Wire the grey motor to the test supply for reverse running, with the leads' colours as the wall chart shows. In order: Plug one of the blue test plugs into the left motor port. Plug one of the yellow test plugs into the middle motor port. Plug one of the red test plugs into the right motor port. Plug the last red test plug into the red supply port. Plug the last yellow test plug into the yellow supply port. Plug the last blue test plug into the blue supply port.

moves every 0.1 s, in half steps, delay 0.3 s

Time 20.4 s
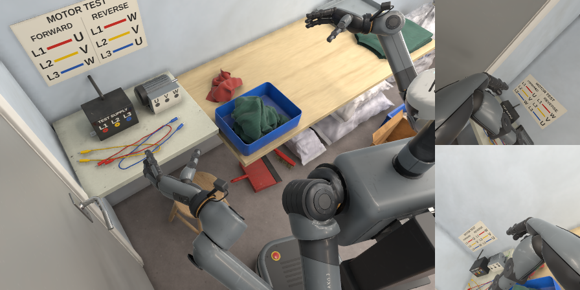C556 R580654473412524458456496590096t517487622i529606624m506607625r482607621e673704419 L469656348486514598599501514096t517513622i529394624m506393625r482393621e559701261

hold
L499492502501500503500
L501460507505500515500
L506408511514502536500
L523350511525502557500e421528514
L553304502535502574500e399532522
L594278479545502587500e383528533
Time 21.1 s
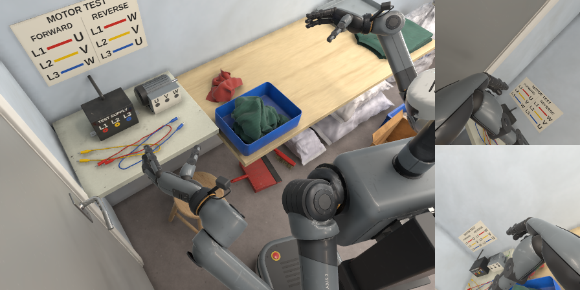C556 R580654473412524458456496590096t517487622i529606624m506607625r482607621e673704419 L469650349485510598599509514096t517513622i529394624m506393625r482393621e557701261

L634280450554502592500e382522543
L664308423557504589500e388512550
L667356409554504580500e403504550
L642406414546502563500e425500541
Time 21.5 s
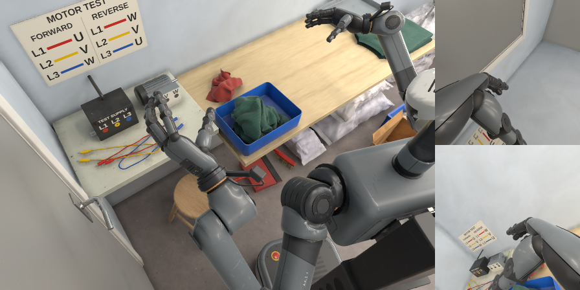C556 R580654473412524458456496590096t517487622i529606624m506607625r482607621e673704419 L484606346491475596580556522096t517513622i529394623m506393625r482393621e536706265

L596450437531502540500
L545480468516502519500
L513496490
hold
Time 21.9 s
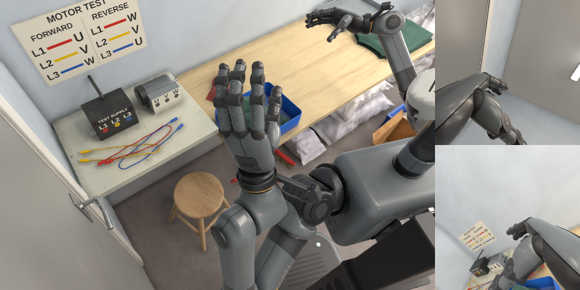C556 R580654473412524458456496590096t517487622i529606624m506607625r482607621e673704419 L517577328514444582544577546096t517513622i529394623m506393625r482393621e516707275

L500500500
hold
B500500504
B500500513
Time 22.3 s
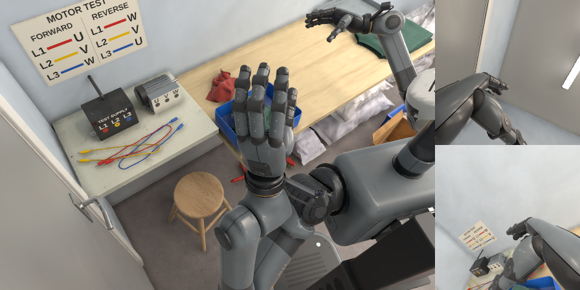C556 R580654473412524458456496590096t517487622i529606624m506607625r482607621e673704419 L520576325517441579540577549096t517513622i529394623m506393625r482393621e513707277

B500500526
R496500499 B500500539
L497500497 B500500549
B500500557
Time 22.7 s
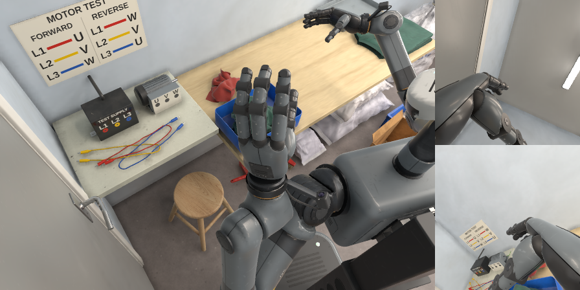C556 R577654473413524456454496589096t517487622i529606624m506607625r482607621e672704420 L520576324515441579539577550096t517513622i529394623m506393625r482393621e514707275

B500500564
R498498499 B500500571
B500500575
L501500498 B500500578
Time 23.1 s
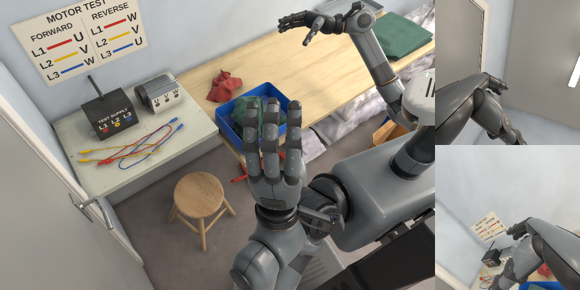C556 R554654466421524444441496581096t517487622i529606624m506607625r482607621e658704428 L521576310503441581531577555096t517513622i529394623m506393625r482393621e521707263

B500500578
B500500577
B500500573
B500500569
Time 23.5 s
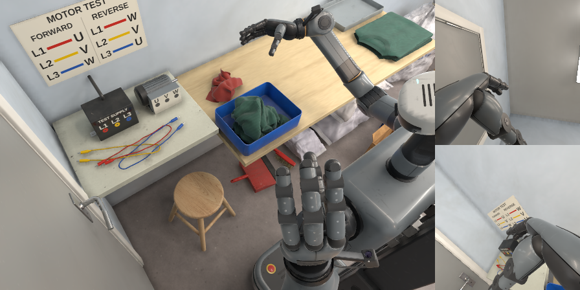C556 R523654450436524427424496565096t517487622i529606624m506607625r482607621e634704437 L527576291485441579518577561096t517513622i529394623m506393625r482393621e537707246

B500500562
R502500501 B500500552
B500500542
B500500531
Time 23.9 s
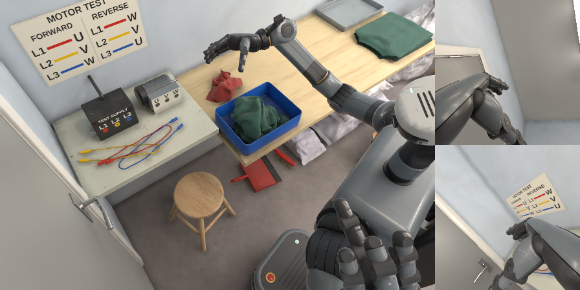C556 R498654429453524415412496547096t517487622i529606624m506607625r482607621e608704440 L536576274468441574504577563096t517513622i529394623m506393625r482393621e556707233

R503500503 B500500520
L499500502 B500500509
R501500503 B506500504
R501500503 L499500502 B516500508
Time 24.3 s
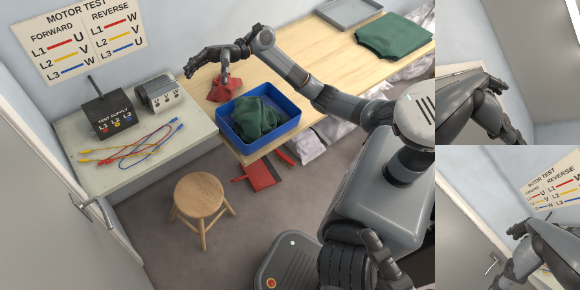C556 R487654416464524410407496536096t517487622i529606624m506607625r482607621e593704439 L543576266459441570497577563096t517513622i529394623m506393625r482393621e570707227

B528500516
B540501524
R488506502 B550501530
B557502534
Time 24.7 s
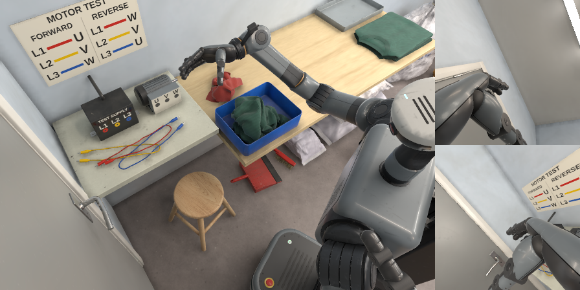C556 R483653415465524409406495535096t517487622i529606624m506607625r482607621e588704441 L542576267458441569495577563096t517513622i529394623m506393625r482393621e570707227

B561502535
B564502536
L501500498 B564502535
B561502535
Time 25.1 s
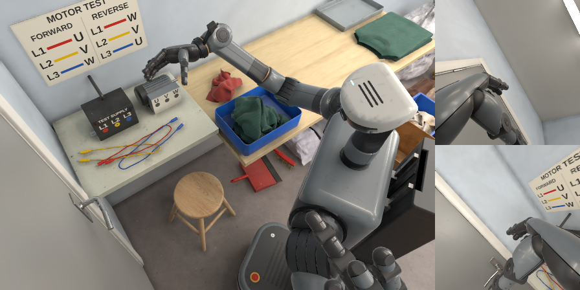C556 R454654415474524406403496526096t517487622i529606624m506607625r482607621e560704449 L527576273451441565489577562096t517513622i529394623m506393625r482393621e560707235

B555502532
B548502527
B538501521
B527501513
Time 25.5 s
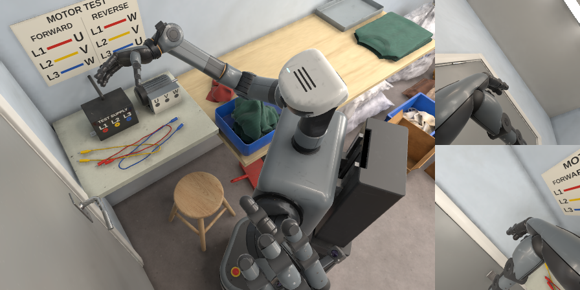C556 R420654411485524404401496515096t517487622i529606623m506607625r482607621e523704456 L508576278444441559483578561096t517513622i529394623m506393625r482393621e546707243

B515500507
R508496501
L509498499
R507496499 L510500497 B497501498
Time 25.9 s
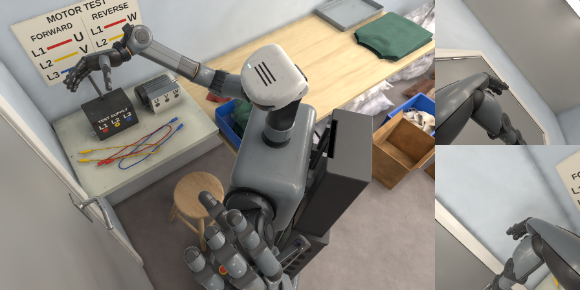C556 R402654407491524403400496509096t517487622i529606623m506607625r482607621e499704459 L498576279441441556479577560096t517513622i529394623m506393625r482393621e537707248

B491501494
L496500500 B490502494
hold
hold
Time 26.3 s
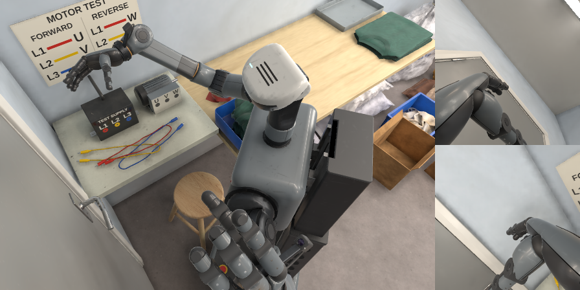C556 R404654408490524403401496510096t517487622i529606623m506607625r482607621e500704459 L499576279441441556480577560096t517513622i529394623m506393625r482393621e536707248

hold
hold
hold
hold
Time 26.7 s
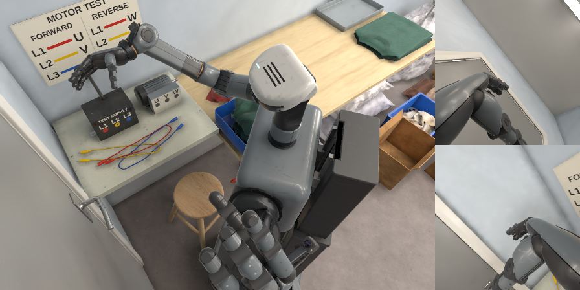C556 R406654408489524403401496510096t517487622i529606623m506607625r482607621e501704458 L501576279442441556480577560096t517513622i529394623m506393625r482393621e538707247

hold
hold
hold
B500500500
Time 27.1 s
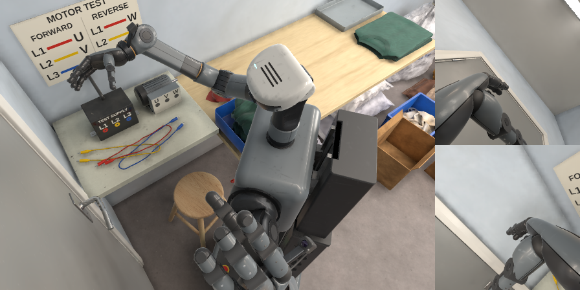C556 R406654408489524403401496510096t517487622i529606623m506607625r482607621e501704458 L501576279442441556480577560096t517513622i529394623m506393625r482393621e537707247

hold
hold
hold
hold
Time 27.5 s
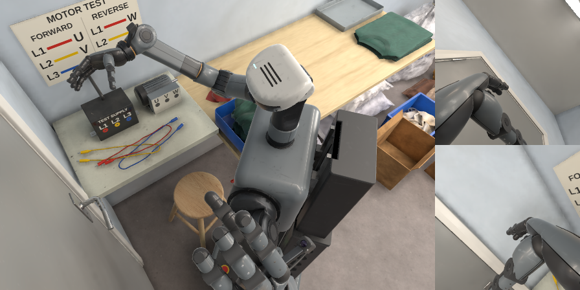C556 R406654408489524403401496510096t517487622i529606623m506607625r482607621e501704458 L500576279442441556480577560096t517513622i529394623m506393625r482393621e537707247

hold
B498500499
B496500498
B495500497
B495500499
B501500501
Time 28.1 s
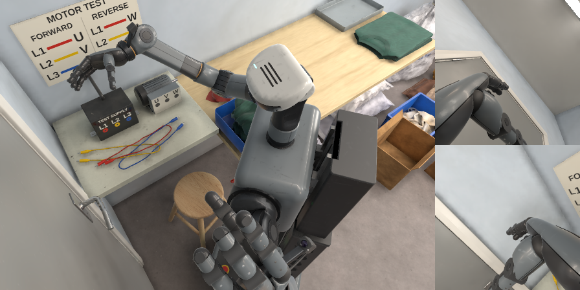C556 R406654408489524403401496510096t517487622i529606623m506607625r482607621e502704458 L500576279442441556480577560096t517513622i529394623m506393625r482393621e538707247

Rm500492500r500498500
Rm500470495r502475501
R497502503m500447475r505446485
Ri500499500m500449455r504442459 L506498502
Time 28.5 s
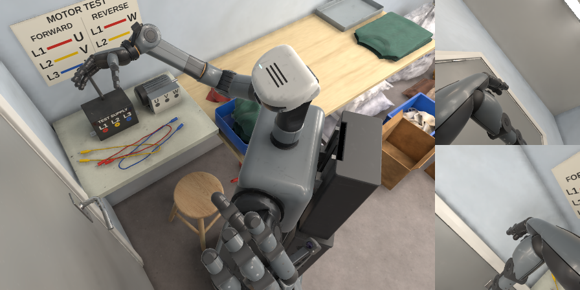C556 R409653408489524404401496511096t517487622i529606623m506607625r482607621e503704458 L503576278442441556480577560096t517513622i529394623m506393625r482393621e539707247

Rm500471458r502463447 L506500500
Rm500491476r500487466
R494502498 L496500499
R496502499r500500495
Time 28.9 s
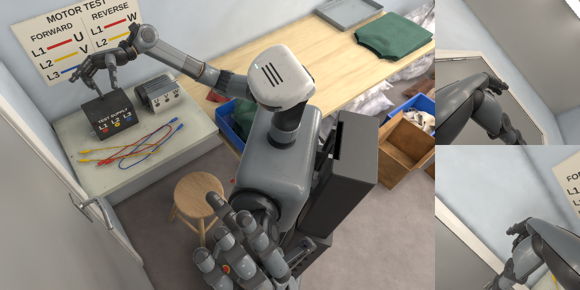C556 R407654408489524403401496511075t517487622i529605624m506553599r487552604e503704458 L501576279442441556480577560096t517513622i529394623m506393625r482393621e539707247

R501500498t500503501i499492501m500500499
R503502497t500508502i499486502
R500504494t500512501i499485497
Rt500510501i499487492
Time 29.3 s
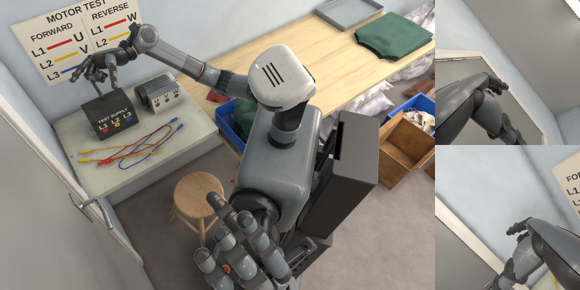C556 R407654408489524404401496511071t517487622i529605624m506544576r487540569e503704458 L500576279442441557480577560096t517513622i529394623m506393625r482393621e538707247

Rt500510497i499488486
Rt500511492i499489488
Rt500513486i499490493
Rt500511487i499490498
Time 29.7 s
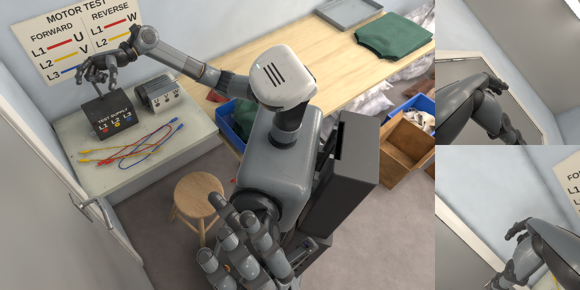C556 R407654407489524404401496511050t517499624i527586621m506544575r487540567e503704458 L501576279442441556480577560096t517513622i529394623m506393625r482393621e538707247

Rt500510491i499490499
Rt500509496i499494499
Rt500510499i499495500
R501502498499500497500t500505500i500498499
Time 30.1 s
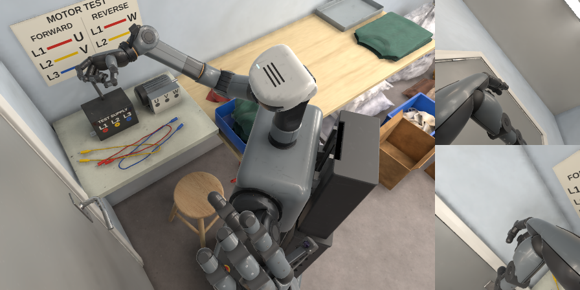C556 R407654407489524404401496511028t517514611i526572610m506544575r487540567e503704458 L501576279442441556480577560096t517513622i529394623m506393625r482393621e538707247

R500504496497498492500t501507498i499490496m500500498r500500498
R497508490494498487500t500499500i500499500m500499500r500500499
R496514483493498480500t500502500m500500501r500500501
R496520477490496472500i500502502m500500501r500500501
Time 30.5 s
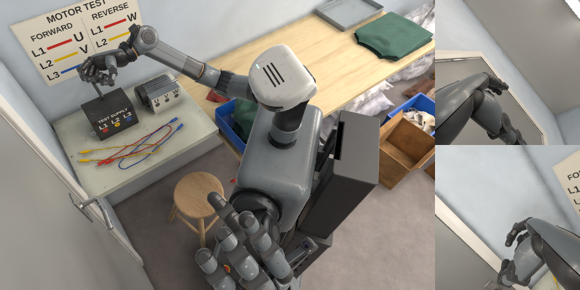C556 R407654407489523403401497511013t517525608i526565609m506544575r487540567e503704458 L501576279442441556480577560096t517513622i529394623m506393625r482393621e538707247

R495524474487496467500t501508497i500492496m500500498r500500499
R493530469486496460500t500502500i500501500m500500499r500500501e492488503
R494536467485498451500m500500501r500500501
R494542467485500445500m500500501r500500501
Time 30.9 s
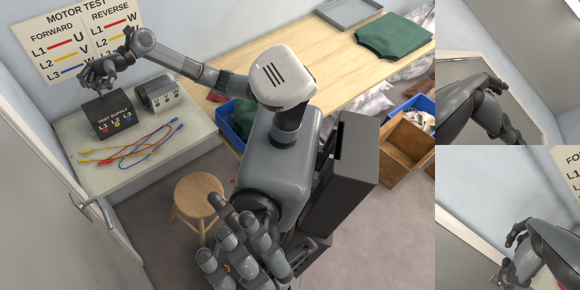C556 R407657404494519402401512508009t518527607i525563609m506544575r487540567e502703458 L501576279442441556480577560096t517513622i529394623m506393625r482393621e538707247

R494548467488502439500
R492554467488506433500e488480502
R493560469489510429500e490478504
R496568473491514425500e488478504
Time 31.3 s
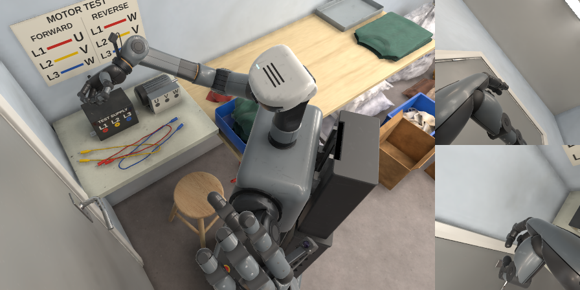C556 R405665397500508400411546504007t518530607i525563609m506544575r487540567e500701458 L501576279442441556480577560096t517513622i529394623m506393625r482393621e538707247

R498574478493518420500e487478501
R500578485496522417500e485476500
R503584493502528415500e485476500
R508588501509532413500e485476500
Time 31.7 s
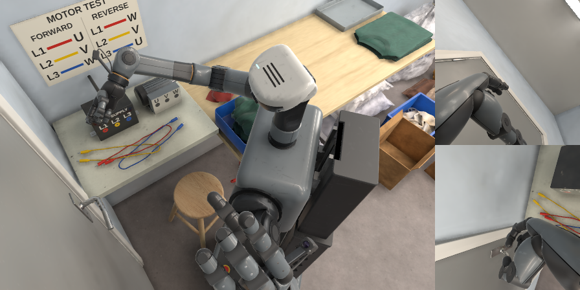C556 R404678390494499400448585502008t518530607i525564609m506544575r487540567e497697458 L501576279442441556480577560096t517513622i529394623m506393625r482393621e538707247

R512588509511536412500e484474498
R516588519517542414500e487474499
R521586528521546416500e489476500
R526582538525550420500e488474502
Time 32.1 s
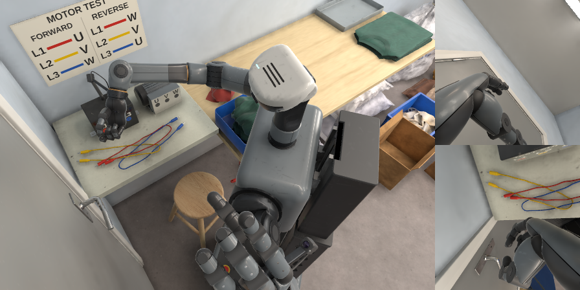C556 R404696388475508404510599506008t518530607i525564609m506544575r487540567e494692459 L501576278442441556480577560096t517513622i529394623m506393625r482393621e538707247

R531576547529552421500e489474500
R535568553532554425500e489474500
R537560558534554430500e491476501
R538548562537554435500e492478499
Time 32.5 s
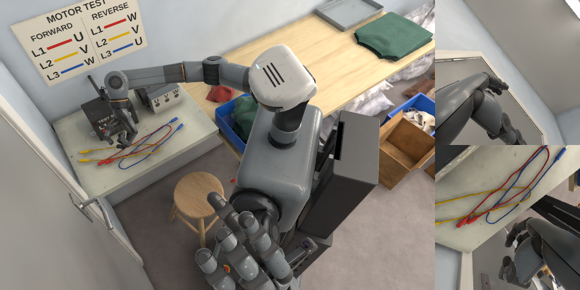C556 R408718396458547422574567501008t518530607i525564609m506544575r487540567e491685459 L501576278442441556480577560096t517513622i529394623m506393625r482393621e538707247

R539538563540554438500e493480497
R539530563542554443500e494478500
R538522562541552450500e496480500
R537514560537548455500e496480500
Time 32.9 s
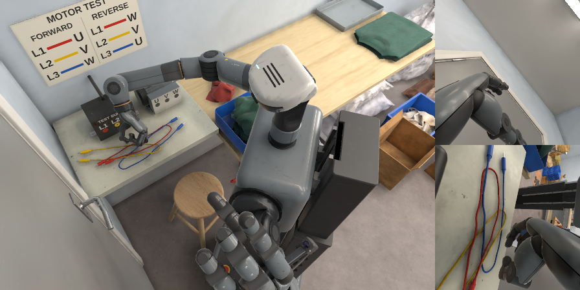C556 R416730408465580451593529480008t518530607i525564609m506544575r487540567e490681459 L501576278442441556480577560096t517513622i529394623m506393625r482393621e538707247

R534508555536546458500e496482500
R530502549536542465500e496484500
R528498543533536470500e497486501
R524494537530532473500e498488499
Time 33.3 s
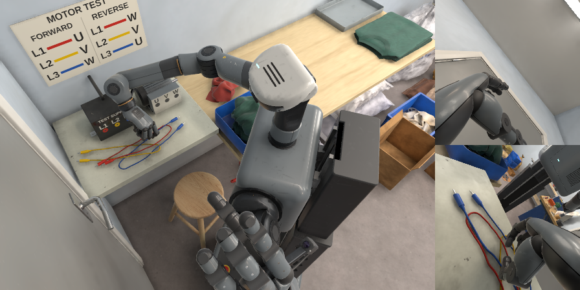C556 R425736423488599488585503448008t518530607i525564609m506544575r487540567e489677459 L501576278442441556480577560096t517513622i529394623m506393625r482393621e537707247

R520494532524528477500e498490499
R516494526520524482500
R513496520516518487500
R509496514513512490500
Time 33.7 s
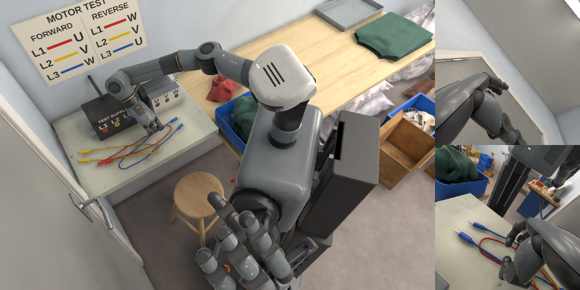C556 R433736434513598512567500426008t518530607i525564609m506544575r487540567e488674459 L501576279442441556480577560096t517513622i529394623m506393625r482393621e538707247

R505498509507506494500
hold
hold
R500500500500500500500
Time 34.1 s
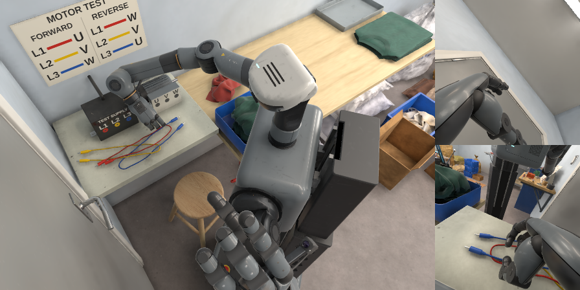C556 R436735439526594521556503417008t518530607i525564609m506544575r487540567e488673460 L501576279442441556480577560096t517513622i529394623m506393625r482393621e537707247

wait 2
R507502505
R515504510
R527512519
R535522527
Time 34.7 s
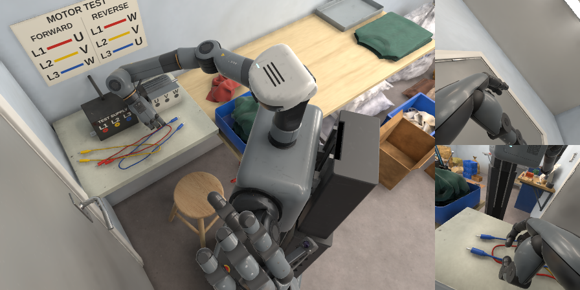C556 R436735439527594522555503417008t518530607i525564609m506544575r487540567e488673459 L501576279442441556480577560096t517513622i529394623m506393625r482393621e537707247

R533532524
R525538519
R515534510
R507528505502500501500
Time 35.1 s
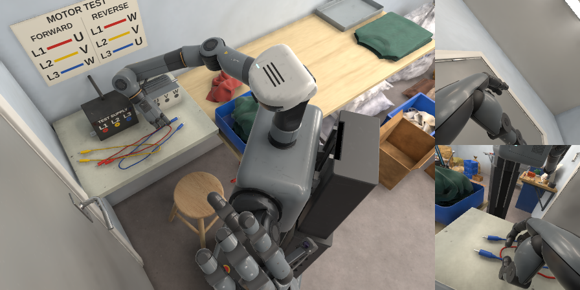C556 R442738443527594522555504417008t518530607i525564609m506544575r487540567e493673464 L501576278442441556480577560096t517513622i529394623m506393625r482393621e537707247

R502518501
R500510500
R500504500
hold
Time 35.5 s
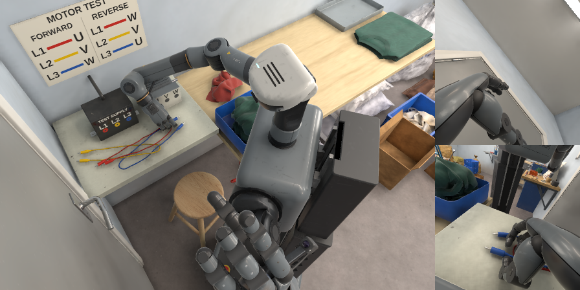C556 R445745445527594522555504417008t518530607i525564609m506544575r487540567e496675466 L501576279442441556480577560096t517513622i529394623m506393625r482393621e537707247

hold
Rt500505500i500495500
hold
Ri500495500
Ri500495500
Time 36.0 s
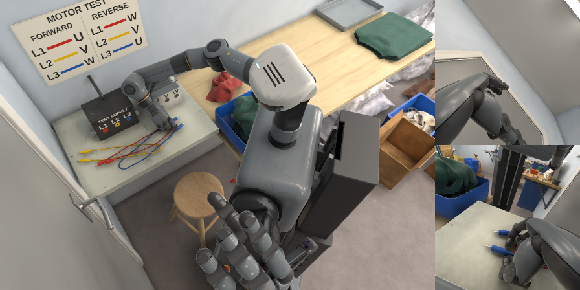C556 R445746445527594523555504417008t518530607i525564609m506544575r487540567e495676466 L501576279442441556480577560096t517513622i529394623m506393625r482393621e537707247

Ri499495500
Rt499502500i499495500
Rt499503501i499495500
R500502500t500502499i500498498r500500499
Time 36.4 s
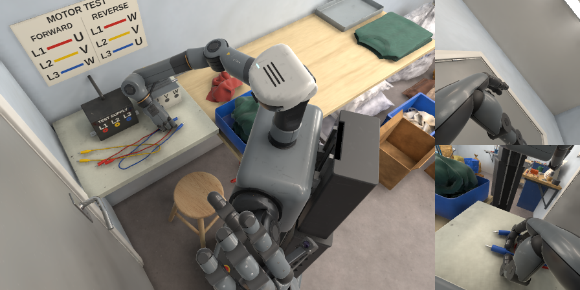C556 R445746445527594523555504417000t518534607i525558609m506544575r487540567e495676466 L501576279442441556480577560096t517513622i529394623m506393625r482393621e537707247

Rt501506497i500495495m500500497r500500497
R500502500t502509495i500492493
Ri499492495m500500497r500500497
Rt501507497m500500497r500500497
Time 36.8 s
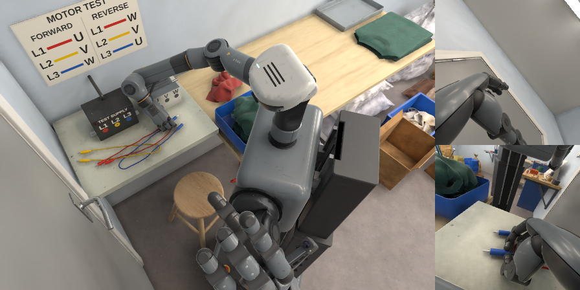C556 R445746445527594523555504417000t517535608i525554610m506544575r487540567e495676466 L501576278442441556480577560096t517513622i529394623m506393625r482393621e537707247

Rt501504499i499495498m500500497r500500497
Rt502503500i500496499m500500497r500500497
Rt502503499i500496498m500500497r500500497
R500498500i500495498m500500497
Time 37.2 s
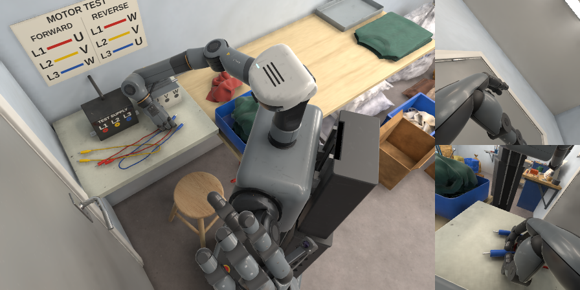C556 R445746445527594523555504417000t517537606i525553608m506544571r487540563e495676466 L501576279442441556480577560096t517513622i529394623m506393625r482393621e537707247

R500496500500498500500t501504499m500500497r500501497
R500492500501494503500
R503486497501488507500m500501498
R507478494501480513500m500501498r500501499
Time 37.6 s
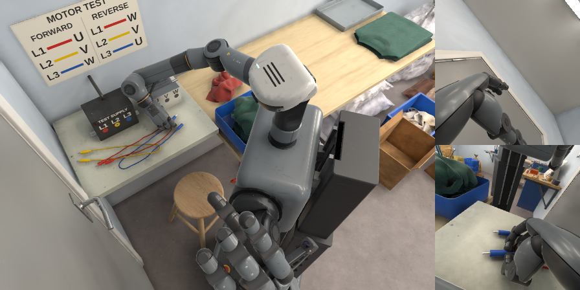C556 R445746445527594523555504417000t517536607i524553609m506544567r487540559e495676466 L501576278442441556480577560096t517513622i529394623m506393625r482393621e537707247

R507472492503470520500
R508472490503462525500
R511472489502456527500
R513474488500454528500t502505498i500495497r500501500
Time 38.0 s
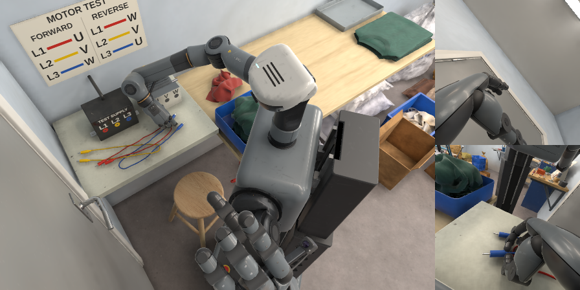C556 R446743445519595526563508422000t516536607i524553609m506545564r487542557e497673468 L501576279442441556480577560096t517513622i529394623m506393625r482393621e537707247

R514474486497454529500
R514476486494456530500t502506498i500494497
R514476486491456529500t502507497i500493496
R515478484490454526500t502508497i499492495
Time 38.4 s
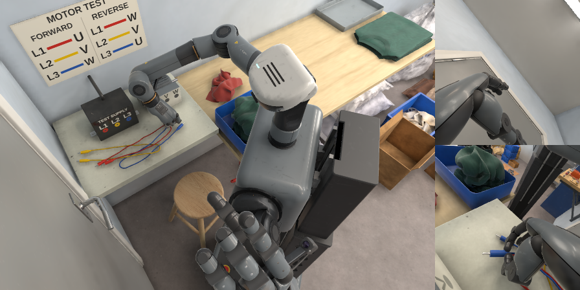C556 R447737442487595529582527450000t516536607i524553609m506545563r486543557e506664474 L501576278442441556480577560096t517513622i529394623m506393625r482393621e537707247

R515480484488454525500t502509496i499491494
R515482484483456526500t502510495i499490493
R512486485481456525500t502511495i499489493
R511490487483458521500
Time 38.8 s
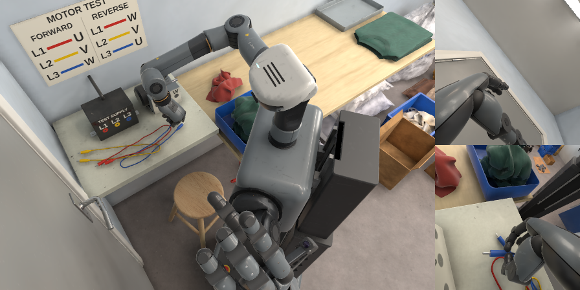C556 R449732439462591516587541474000t516537607i524552609m506545563r486543557e514660478 L501576279442441556480577560096t517513622i529394623m506393625r482393621e537707247

R509496488482462519500t503509496i499491494
R506502491486470514500t503506498i499494497
R501504496490482509500t503504498i500495497
R499504497494490504500
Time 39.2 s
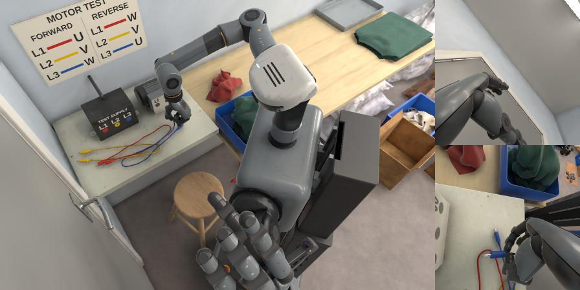C556 R451729434444582490583556497000t515538607i524551609m506545563r486543557e526657482 L501576279442441556480577560096t517513622i529394623m506393625r482393621e537707247

Rt503504499i500496498m500500501r500499501
Rm500500502
hold
hold
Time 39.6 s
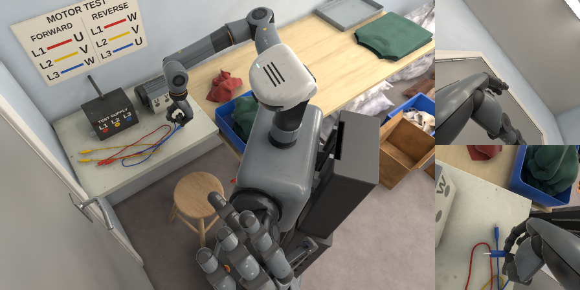C556 R452729433441577474579562505000t516537607i524552609m506545563r486543557e531657483 L501576279442441556480577560096t517513622i529394623m506393625r482393621e537707247

R495502507
R489504517498498499500i500495497m500499501r500500501
R480508529495498496500
R473510536493498495500
